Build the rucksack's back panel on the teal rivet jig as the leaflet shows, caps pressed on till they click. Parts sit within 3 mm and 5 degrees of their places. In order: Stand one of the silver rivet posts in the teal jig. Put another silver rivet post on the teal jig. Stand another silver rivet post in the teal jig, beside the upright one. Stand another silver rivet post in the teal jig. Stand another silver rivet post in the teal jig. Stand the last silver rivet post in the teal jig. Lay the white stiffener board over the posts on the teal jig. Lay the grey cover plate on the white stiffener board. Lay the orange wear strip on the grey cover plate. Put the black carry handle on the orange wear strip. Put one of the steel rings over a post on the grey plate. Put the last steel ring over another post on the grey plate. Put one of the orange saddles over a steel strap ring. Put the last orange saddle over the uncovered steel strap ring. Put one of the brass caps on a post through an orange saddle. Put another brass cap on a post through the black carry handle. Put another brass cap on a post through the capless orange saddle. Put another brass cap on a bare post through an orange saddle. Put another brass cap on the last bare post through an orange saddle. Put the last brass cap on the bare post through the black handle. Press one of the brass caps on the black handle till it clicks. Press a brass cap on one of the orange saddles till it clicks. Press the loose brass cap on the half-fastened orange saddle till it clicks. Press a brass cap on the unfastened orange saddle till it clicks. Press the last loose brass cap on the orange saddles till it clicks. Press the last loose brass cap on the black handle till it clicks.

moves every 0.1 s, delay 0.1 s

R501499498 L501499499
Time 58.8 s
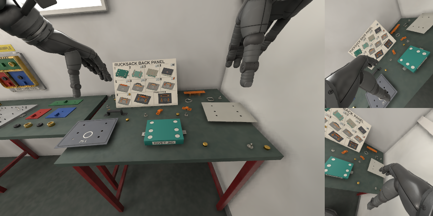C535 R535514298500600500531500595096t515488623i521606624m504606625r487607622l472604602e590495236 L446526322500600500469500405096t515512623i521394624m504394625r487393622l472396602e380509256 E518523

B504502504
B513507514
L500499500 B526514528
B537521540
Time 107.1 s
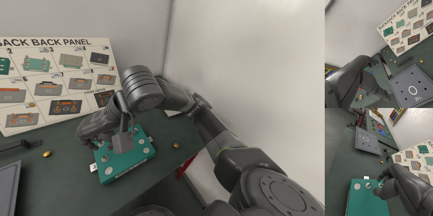C543 R464573286497600498400496493011t515528625i515565625m506543574r490541566l478539560e544567328 L386522242500600500556500417096t515512623i521394624m504394625r487393622l472396602e398506150 E465533

R497478541502500497500
R497486535
R498495525501500499500
R500502514
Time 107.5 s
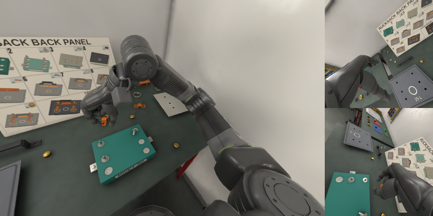C543 R462567300500600499400500492010t515529624i515565625m506543574r490541566l478539560e545563329 L386522242500600500556500417096t515512623i521394624m504394625r487393622l472396602e398506150 E465533

hold
hold
R501499499
hold
hold
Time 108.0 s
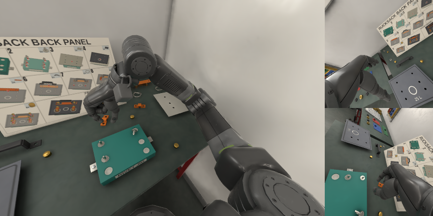C543 R462568302500600500400500492010t515529624i515565625m506543574r490541566l478539560e546564329 L386522242500600500556500417096t515512623i521394624m504394625r487393622l472396602e398506150 E465533

hold
R501500500e502497499 L501500500e500497499
Re504496497 Le500495498
Re505495496 Le499493497
Re505496495 Le499493497
R501500500e506494495 Le499491497
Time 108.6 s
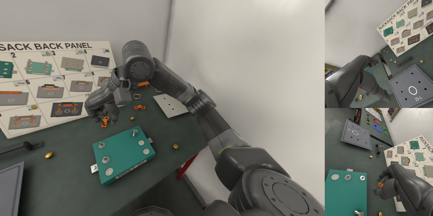C542 R461571303500600500400500492010t515529624i515565625m506543574r490541566l478539560e546565329 L385526243500600500556500417096t515512623i521394624m504394625r487393622l472396602e397507150 E465533

Re507493494 Le499490496
Re508492493 Le500488496
Re508491492 Le500486495
Re509490492 L501500500e500485495
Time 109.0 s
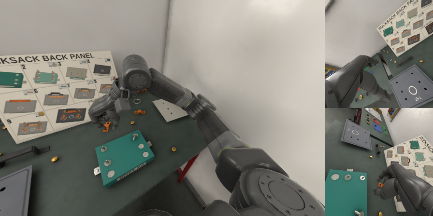C541 R459578306500600500400500492010t515529624i515565625m506543574r490541566l478539560e547569330 L383533246500600500557500418096t515512623i521394624m504394625r487393622l472396602e395509151 E465533

Re509489491 Le499484495
Re509488491 Le499484495
Re509487491 Le499483495
Re509487491 Le499483496
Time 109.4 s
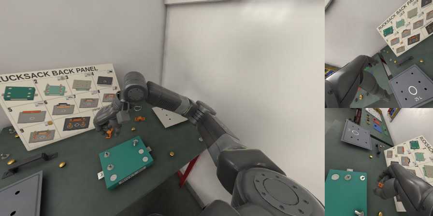C539 R455588311500600500400500492010t515529624i515565625m506543574r490541566l478539560e547574331 L379543251500600500557500418096t515512623i521394624m504394625r487393622l472396602e392512154 E465533

Re509487491 Le499482496
Re508487491 Le499482496
Re508487491 Le499482497
Re507486491 Le499482497
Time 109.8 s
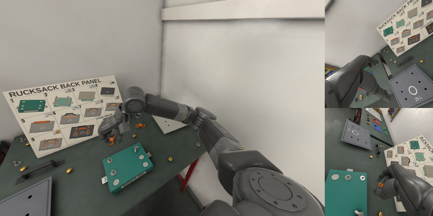C537 R452599315500600500400500491010t515529624i515565625m506543574r490541566l478539560e547579332 L377553255500600500557500418096t515512623i521394624m504394625r487393622l472396602e389515156 E465533

Re507486492 Le499482497
Re506486492 L502499500e499482498
Re506487492 Le499482498
Re505486493 Le498482499
